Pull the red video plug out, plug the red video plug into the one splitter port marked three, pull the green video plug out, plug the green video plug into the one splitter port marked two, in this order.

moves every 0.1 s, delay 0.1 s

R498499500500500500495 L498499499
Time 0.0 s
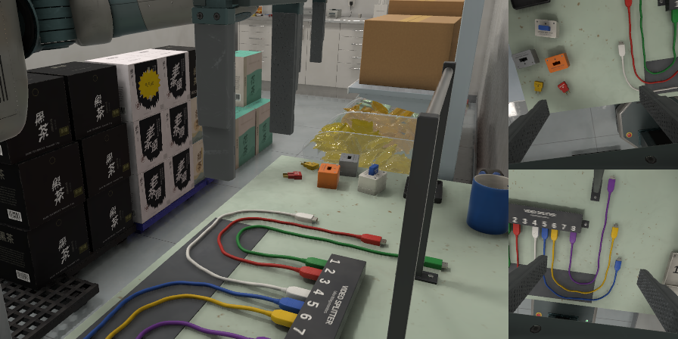C521 R501535355500600500460500408128e424493328 L526536490500600500460500408128e487505556

R499502504
R501507510500500499488e501497503
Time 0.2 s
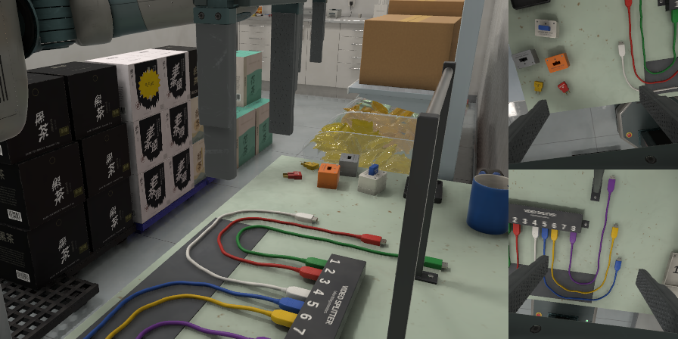C521 R501535355500600500460500408123e424493328 L526536490500600500460500408128e487505556

R503516519499500498500e504498505
R506523528499500497485
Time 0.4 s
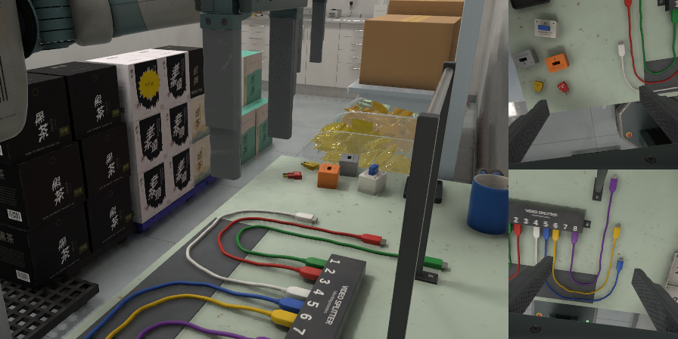C521 R502536357500600500460500408112e425493328 L526536490500600500460500408128e487505556

R508531538498500496500
R510538545498500495486
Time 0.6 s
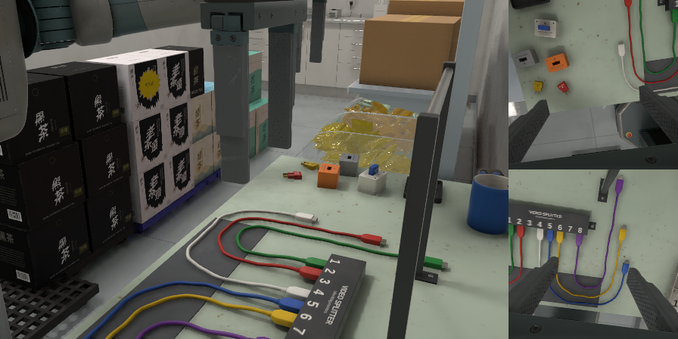C521 R503541362502600499460500408097e425492329 L526536490500600500460500408128e487505556

R511542549498500494500 L499499500
R511544550498500494486
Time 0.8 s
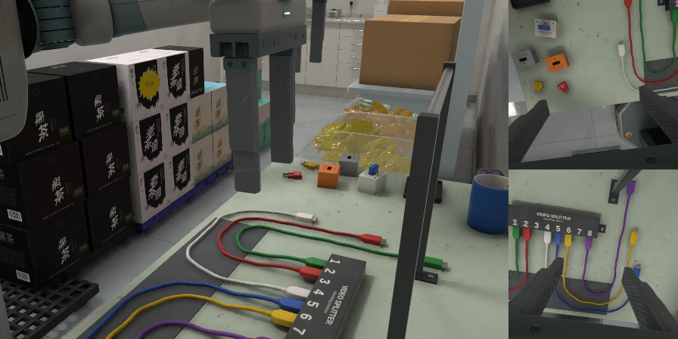C521 R505548371505600497460499408083e428495331 L526536490500600500460500408128e487505556

R511545550498500494500
R510546549498500495485
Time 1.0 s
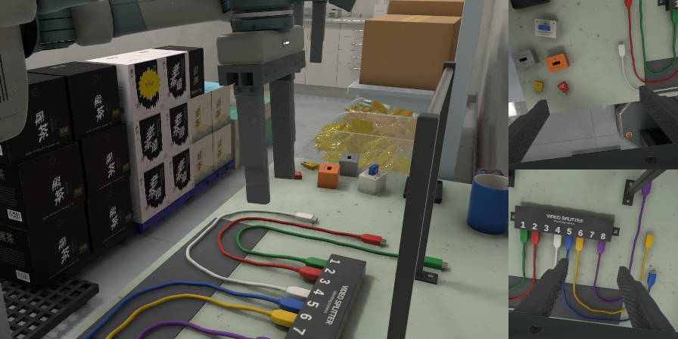C521 R507556379508600495460499409069e431499334 L526536490500600500460500408128e487505556

R510547548498500495500
R510549547498500494466
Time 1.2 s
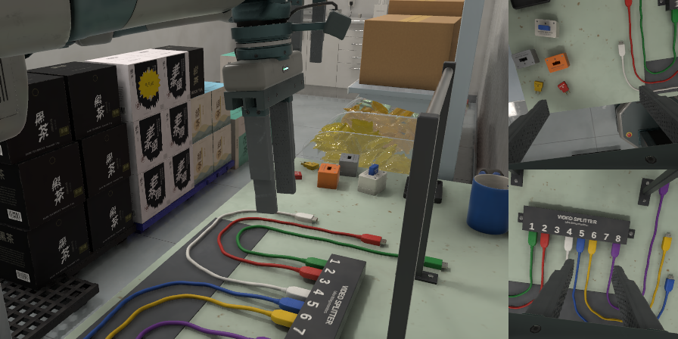C521 R509564388511599494460499409054e434503338 L526536490500600500460500408128e487505556

R510550546498500494500
R510551544498500494500
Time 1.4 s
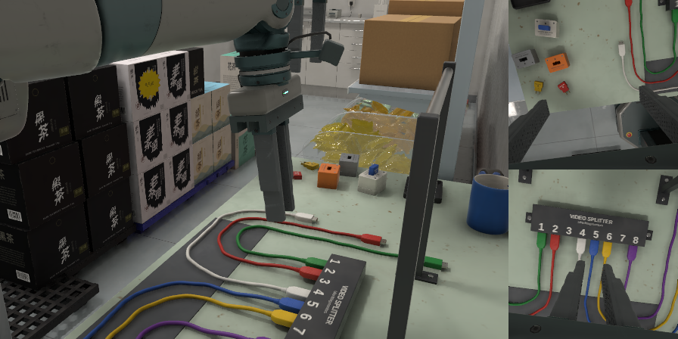C521 R511573396514599493459499409020e437508342 L526536490500600500460500408128e487505556

R509550540499500494500
R508547535499500495500
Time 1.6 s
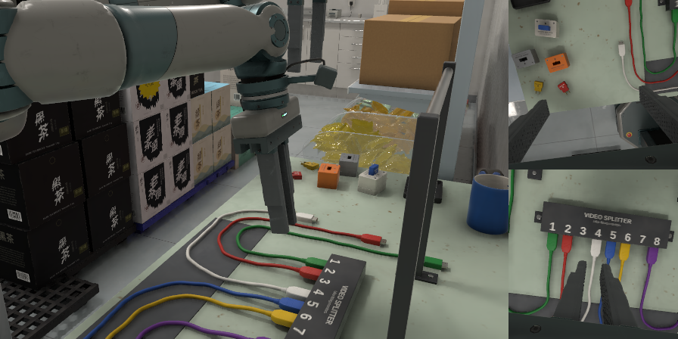C521 R513582404517598491459499409020e441512348 L526536490500600500460500408128e487505556

R506540528499499495500
R504533522499499496500
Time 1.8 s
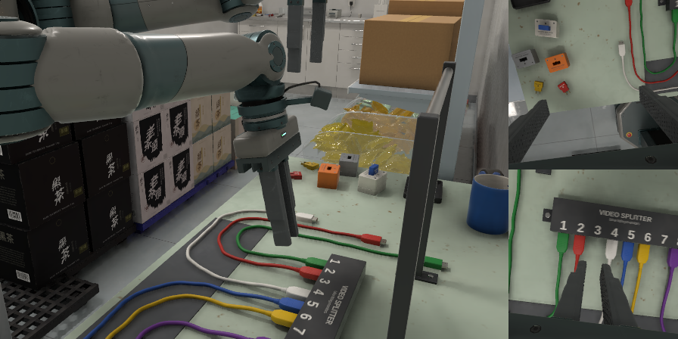C521 R514590410520598491459500409020e443517352 L526536490500600500460500408128e487505556

R502524515499500497500 L498498499
R501517509499500498500
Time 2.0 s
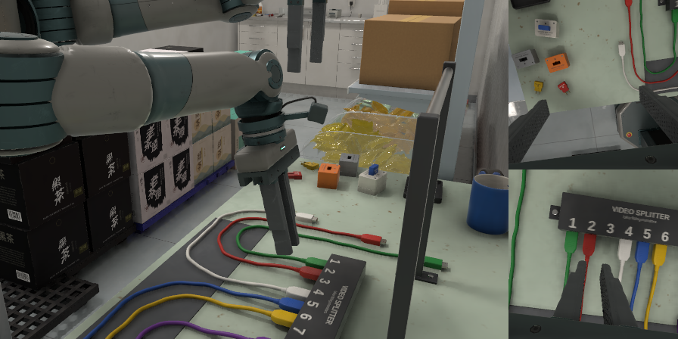C521 R515596414522597490460500408020e444521356 L526536490500600500460500408128e487505556

R500510505
R500505503
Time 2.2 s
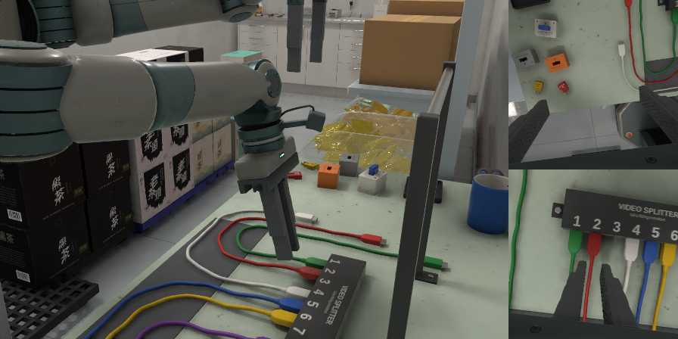C521 R515599415523597489460499409020e445523358 L526536490500600500460500408128e487505556

hold
hold
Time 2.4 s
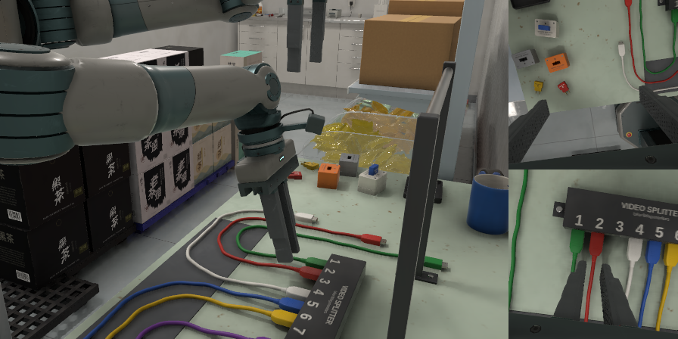C521 R516600416523597489460500408020e445524358 L526536490500600500460500408128e487505556

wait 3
R497498499
R497498498
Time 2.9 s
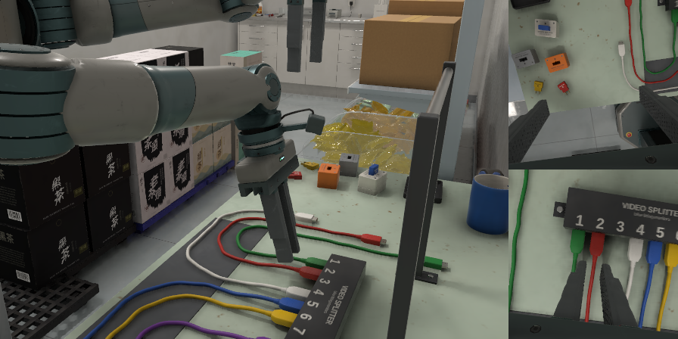C521 R516600416523597489460500408020e445524358 L526536490500600500460500408128e487505556

hold
hold
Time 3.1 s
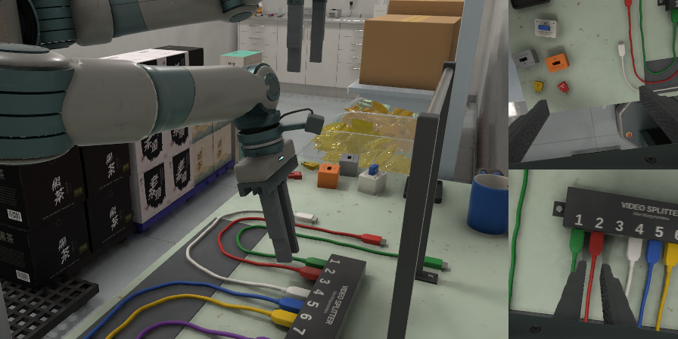C521 R515600416523597489460500408020e445524358 L526536490500600500460500408128e487505556

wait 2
R500503500
R501508499
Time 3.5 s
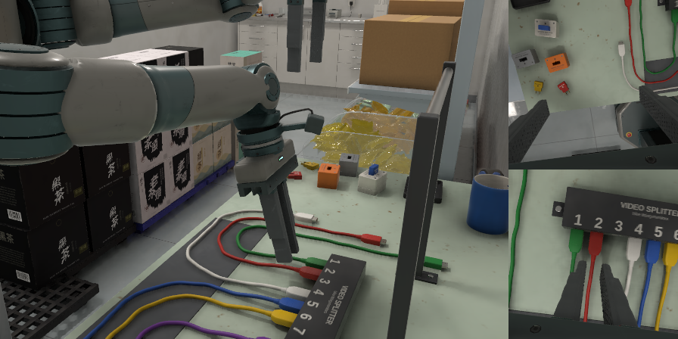C521 R515600416523597489460500408020e445524358 L526536490500600500460500408128e487505556

R502512499
R503513498
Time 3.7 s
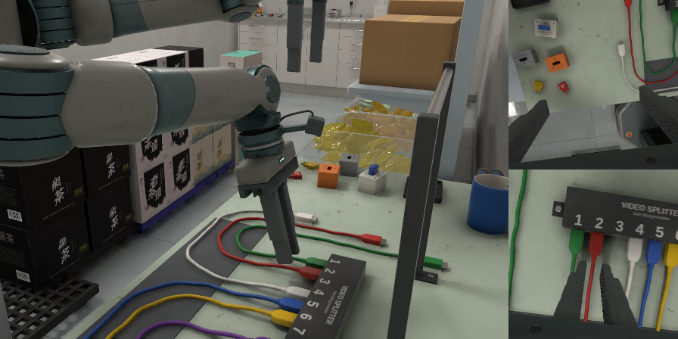C521 R516601416523597489460500408020e445525358 L526536490500600500460500408128e487505556

R503512498500500499500
R503510497
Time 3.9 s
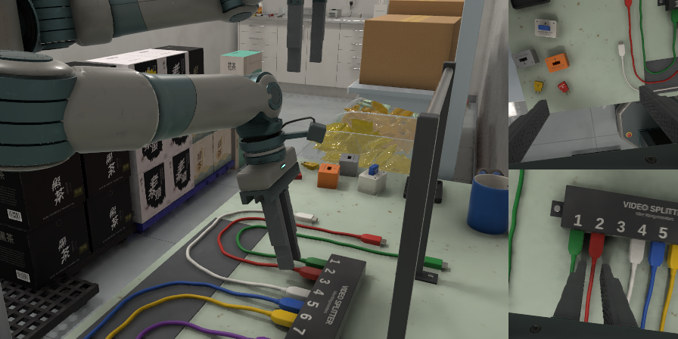C521 R516603415523597489460500408020e445526359 L526536490500600500460500408128e487505556

R505506496
R507503496
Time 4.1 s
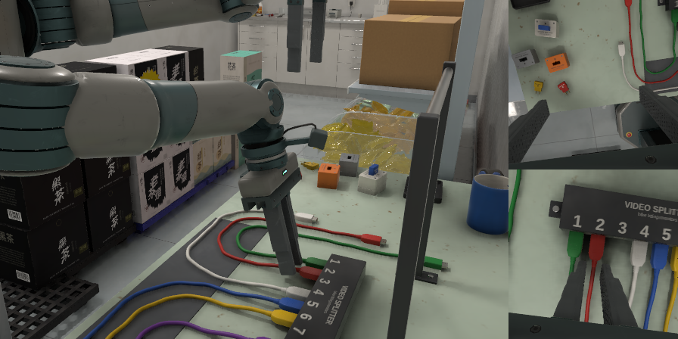C521 R517605415524597489460500408020e445527359 L526536490500600500460500408128e487505556

R508500496
R507499496
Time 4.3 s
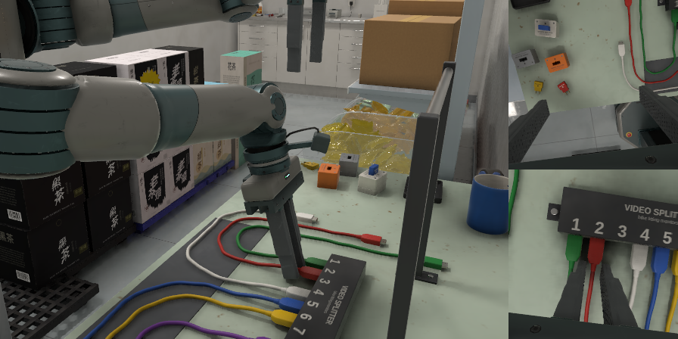C521 R518606414524597489460500408020e445528359 L526536490500600500460500408128e487505556

R507499496
R507498496
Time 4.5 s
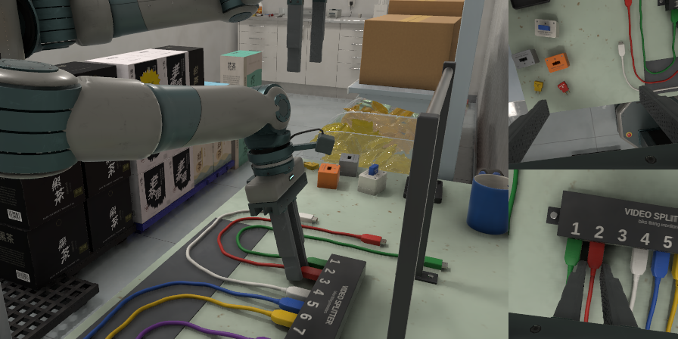C521 R519607414523597489460500408020e445528360 L526536490500600500460500408128e487505556

R505499497
R502499498500500499480
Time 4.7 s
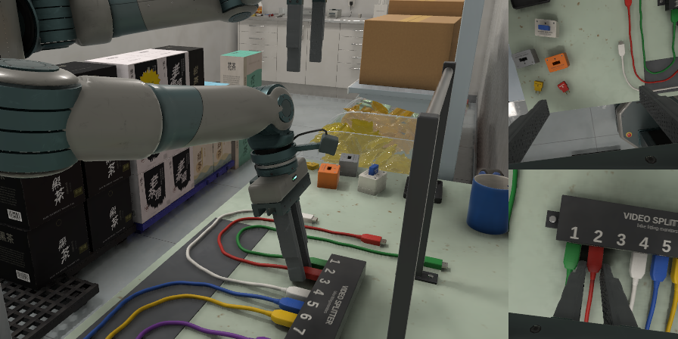C521 R521607413523597489460500408020e445528361 L526536490500600500460500408128e487505556

R500498500
hold
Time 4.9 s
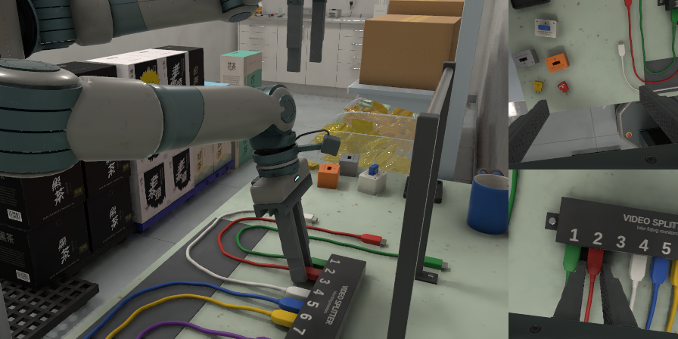C521 R521607413523597489460500408020e445528361 L526536490500600500460500408128e487505556

hold
hold
hold
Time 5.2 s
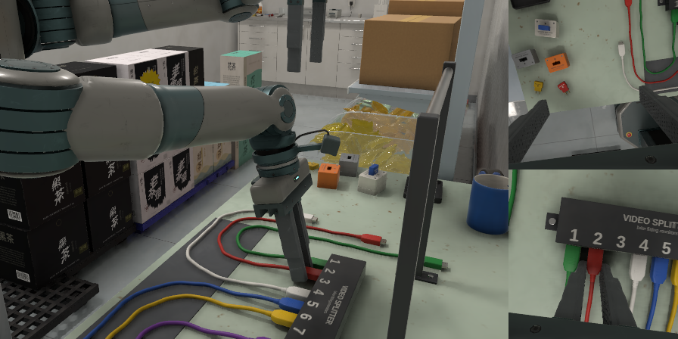C521 R521607413524597489459500409019e445528361 L526536490500600500460500408128e487505556

R496498502
R493499503
R489499504
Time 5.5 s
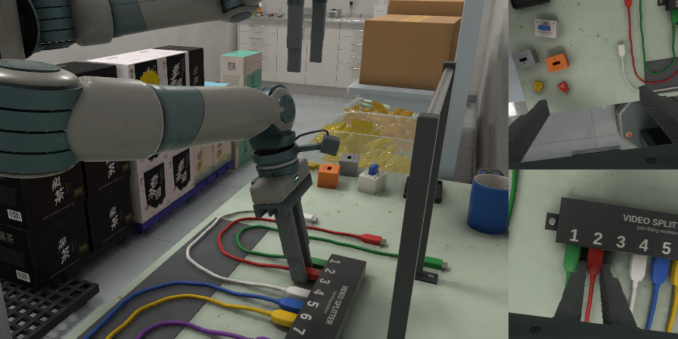C521 R521607413524596489459500409019e445528361 L526536490500600500460500408128e487505556

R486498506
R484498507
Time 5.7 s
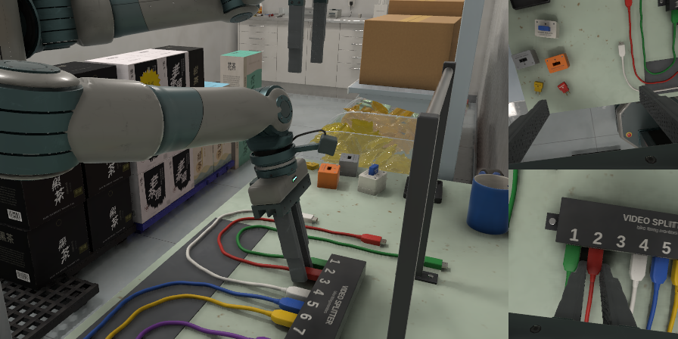C521 R521607413525596489460500409019e445528360 L527536490500600500460500408128e487505556

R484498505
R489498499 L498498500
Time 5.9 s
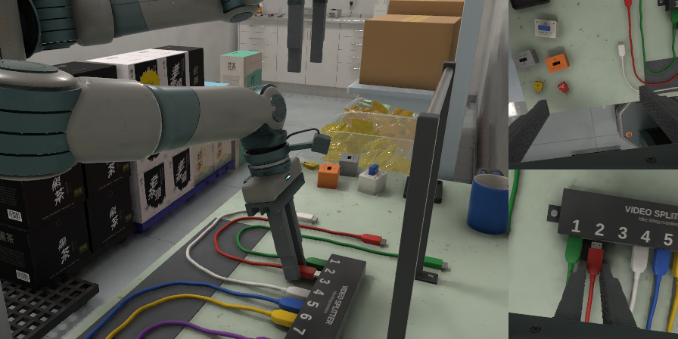C521 R518607415525596489460500408019e445528359 L526536490500600500460500408128e487505556

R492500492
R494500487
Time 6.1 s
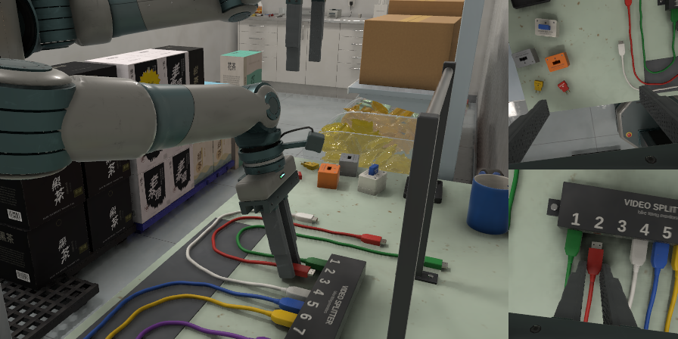C521 R516606415524596489460500408019e445528358 L526536491500600500460500408128e486505556

R494500485
R496499485 L498499500
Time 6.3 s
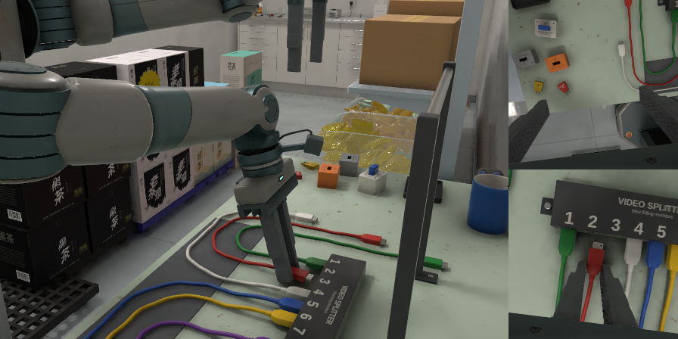C521 R516607412524596489460500408020e444528356 L526536490500600500460500408128e487505556

R497498487
R499498491 L498499500
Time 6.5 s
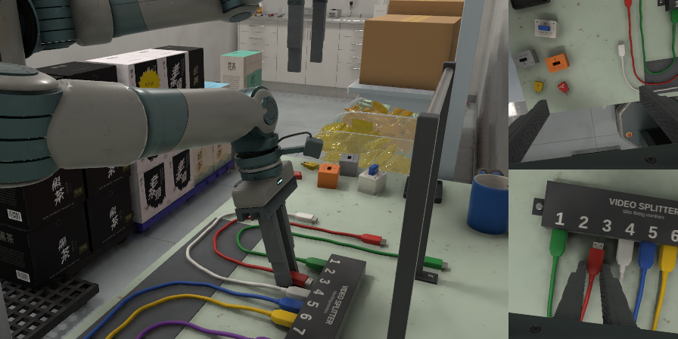C521 R515607410524596489460500408019e443528354 L526536490500600500460500408128e487505556

R500499494
hold
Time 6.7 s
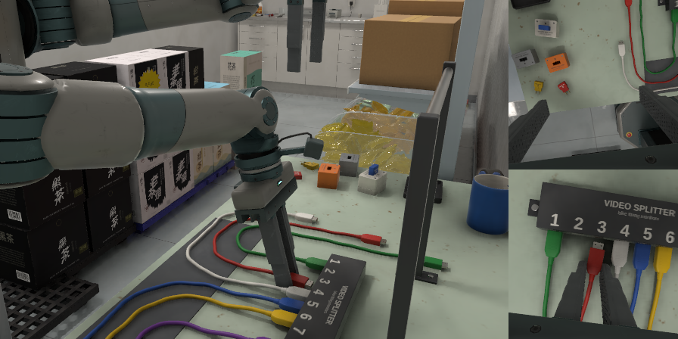C521 R515606408524596489460500408019e442527353 L526536490500600500460500408128e487505556

hold
R499499499
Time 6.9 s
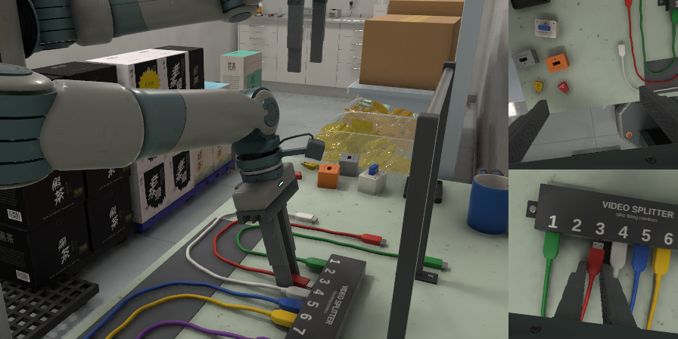C521 R515607408524596489460500408019e442527353 L526536490500600500460500408128e487505556

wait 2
R500498500
hold
R502498500
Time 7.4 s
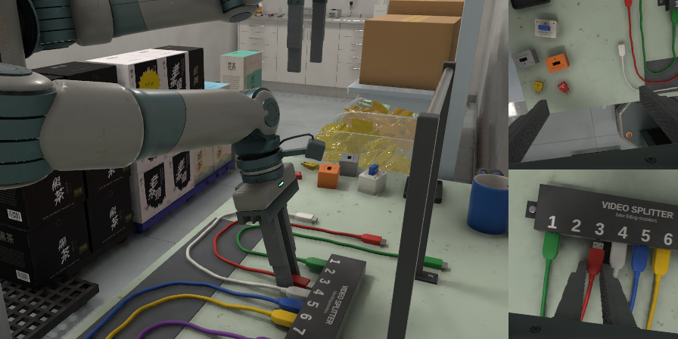C521 R516607408524596489460500408019e442528353 L526536490500600500460500408128e487505556

R503498498
R505498497
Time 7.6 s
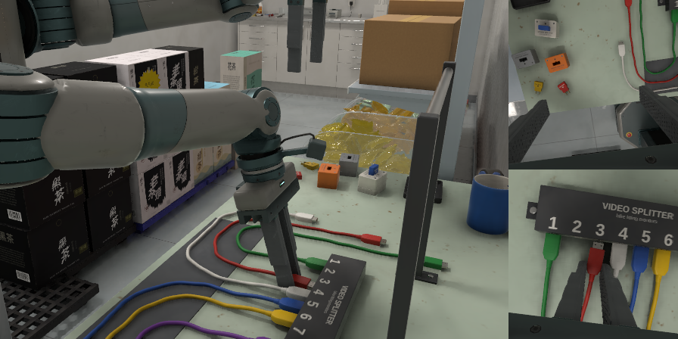C521 R516606408524596489460500408019e442527353 L526536490500600500460500408128e487505556

R505499496
R506499494
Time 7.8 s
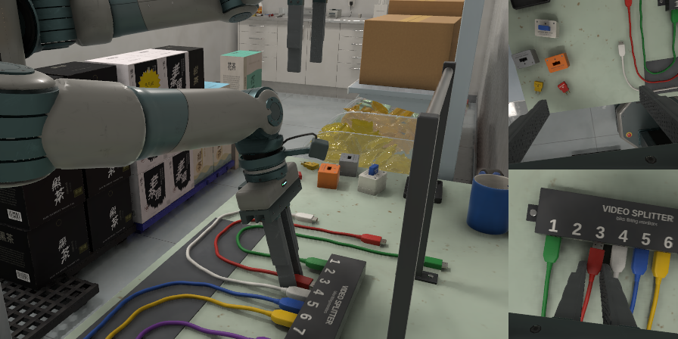C521 R517606407524597489460500408019e443527353 L526536490500600500460500408128e487505556

R508499493
R510499492 L499499499
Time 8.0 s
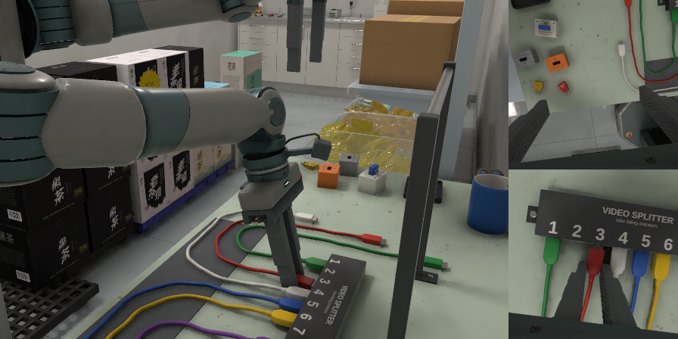C521 R517606407523597490460500408019e443527354 L526536490500600500460500408128e487505556

R511499492
hold
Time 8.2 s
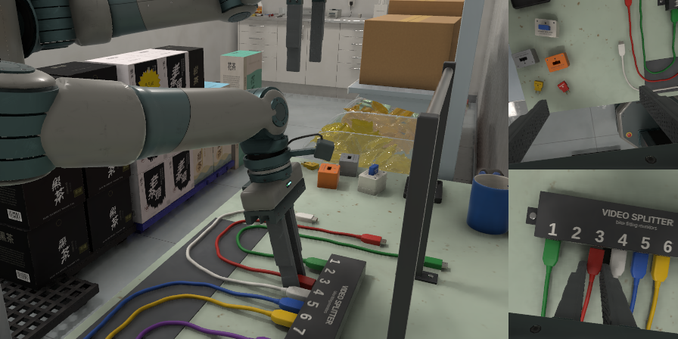C521 R518606407523597490460500408019e443528354 L526536491500600500460500408128e487505556

R507499494
R504499496
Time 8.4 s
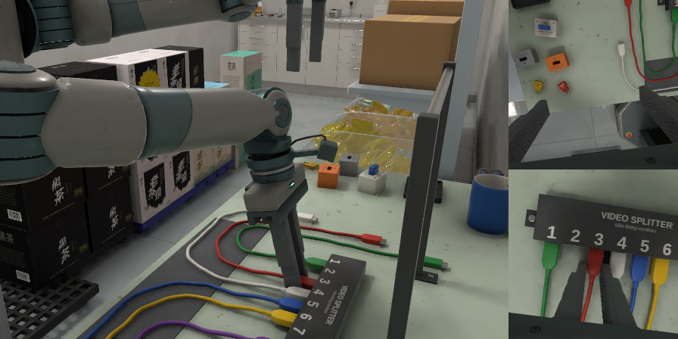C521 R518606406522597490460500408019e443528354 L526536490500600500460500408128e487505556

R501499497
R498499498
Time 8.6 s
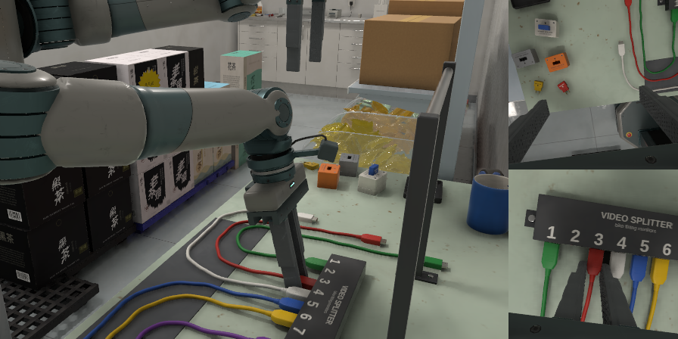C521 R518606406522597490460500408019e443528354 L526536490500600500460500408128e487505556

R497499499
R496499499
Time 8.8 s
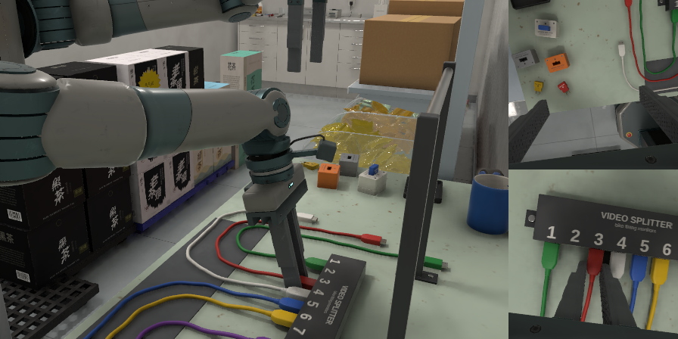C521 R518606406523597490460500408019e443528354 L526536490500600500460500408128e487505556

hold
R497498499
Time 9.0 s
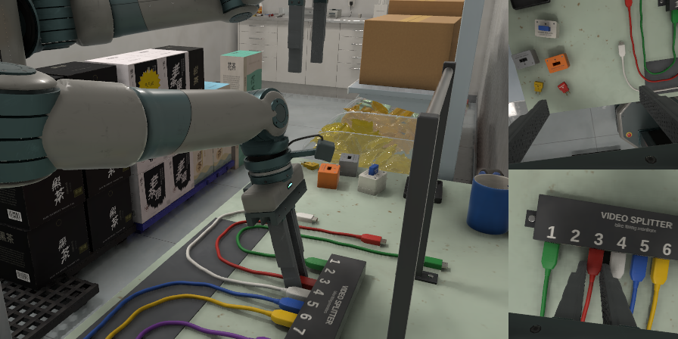C521 R519607406524596490460500408019e443527353 L526536490500600500460500408128e487505556

hold
hold
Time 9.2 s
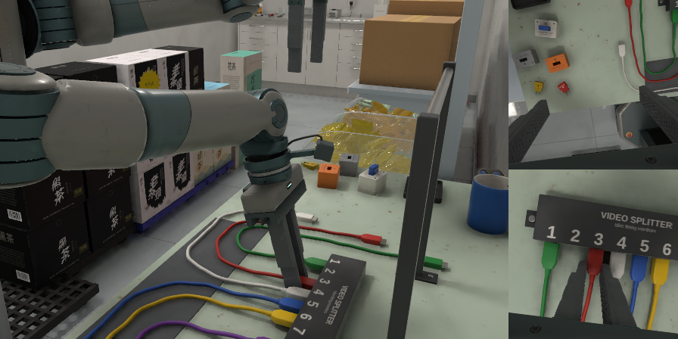C521 R519607406524596490460500408019e443527353 L526536490500600500460500408128e487505556

hold
R498498500500501500510
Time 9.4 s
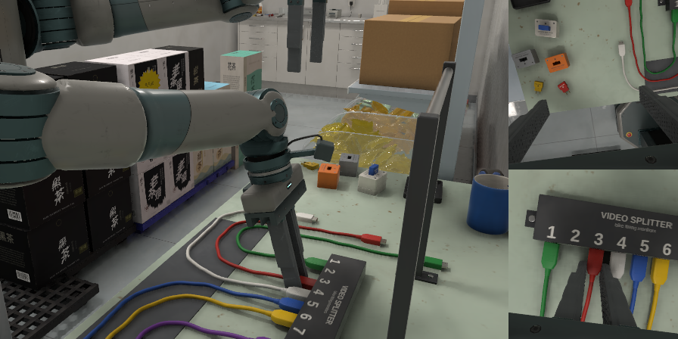C521 R519607406524596490460500408019e443527353 L526536490500600500460500408128e487505556

R499498500
R499498497
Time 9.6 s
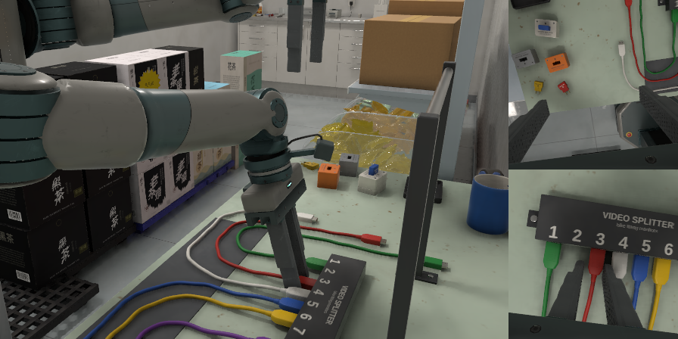C521 R519606407525596490460501408028e443527353 L526536490500600500460500408128e487505556

R498497497
R498494497
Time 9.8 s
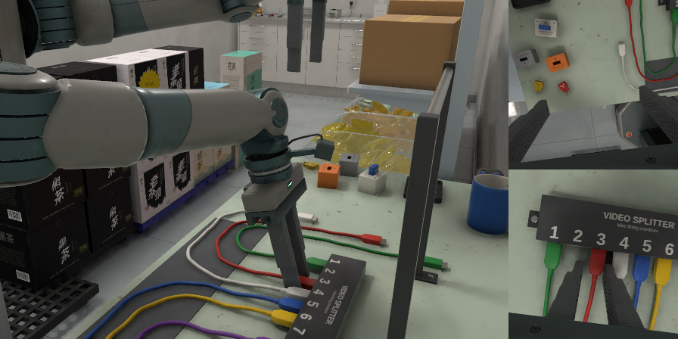C521 R519606407524596490460501408028e443527353 L526536491500600500460500408128e487505556

R498490497499500501493
R498485497
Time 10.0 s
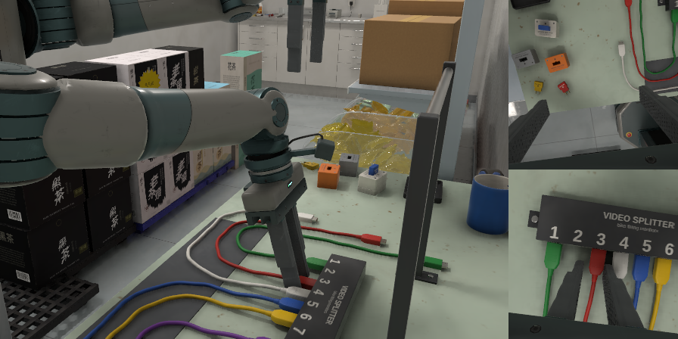C521 R519606407524597491460501408027e443527353 L526536490500600500460500408128e487505556

R499480498
R501479505
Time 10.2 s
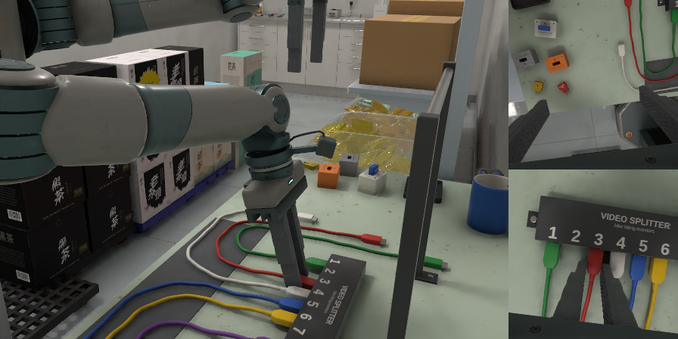C521 R518604406523597490460500408020e443527353 L526536490500600500460500408128e487505556

R501482512
R503489521
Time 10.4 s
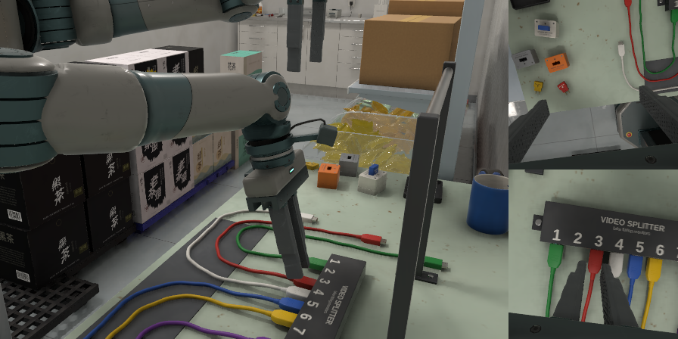C521 R519600407524597490460500408021e443524354 L526536490500600500460500408128e487505556

R505494528500500500506
R505499529 L499499499
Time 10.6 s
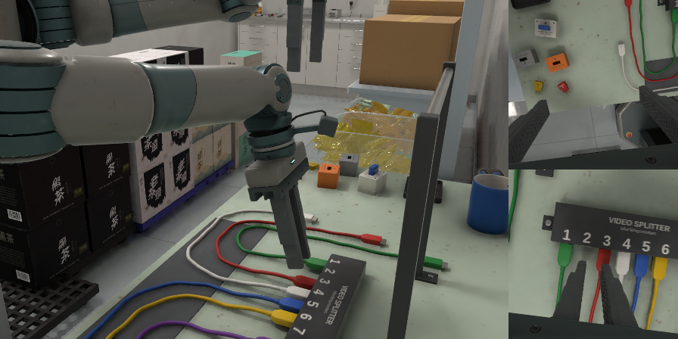C521 R520599411523597490460500408021e444523356 L526536490500600500460500408128e487505556

R504501526
R503503519
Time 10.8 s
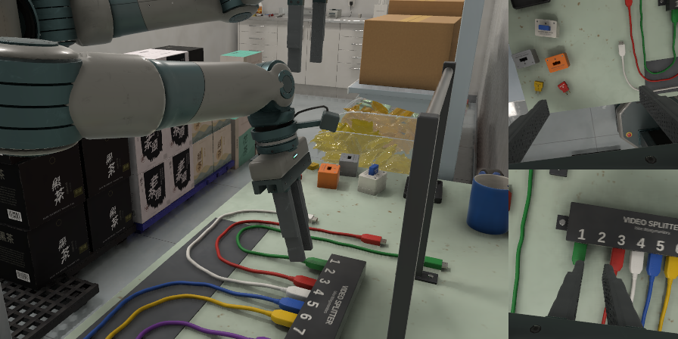C521 R521599417523597490460500408027e446523361 L526536490500600500460500408128e487505556

R502503512
R500502507
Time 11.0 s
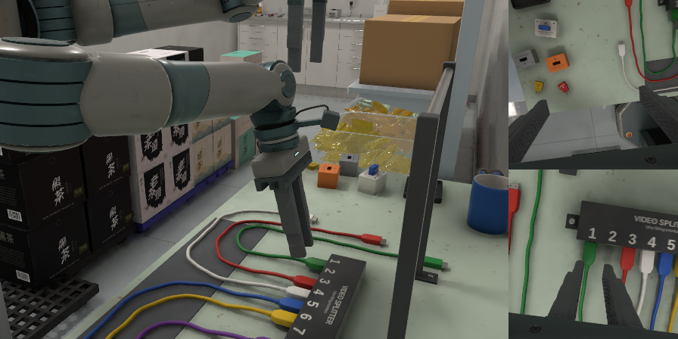C521 R521599420523597490460500408027e447523365 L526536490500600500460500408128e487505556

hold
hold
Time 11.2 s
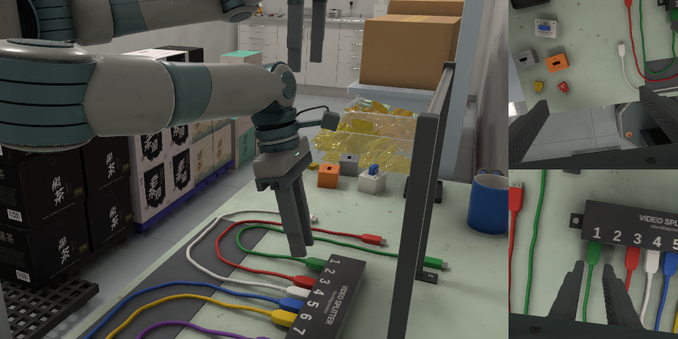C521 R522600421523597490460500408027e448524366 L526536490500600500460500408128e487505556

hold
R500503500500500499500
R501507499
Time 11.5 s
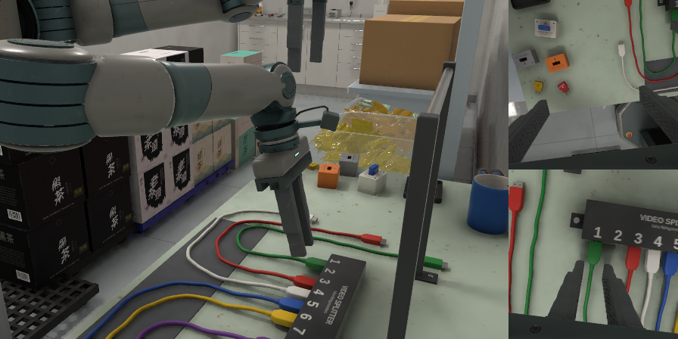C521 R522600421524597490460500408027e448524366 L526536490500600500460500408128e487505556

R502511499
R504511498
